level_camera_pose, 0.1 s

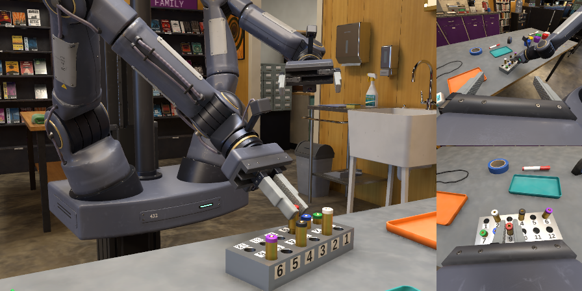R 116 199 646, 55 59 -59, -73 0 -68, 15. L 203 22 970, -17 37 -91, -98 5 20, 110. Camera 1094, 0 15 99, 100 1 0
R529550411555559441427500432015 L551505493483537409402505520110

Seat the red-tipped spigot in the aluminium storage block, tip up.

R529553412555559441427500432000 L551505493483536409402505521110
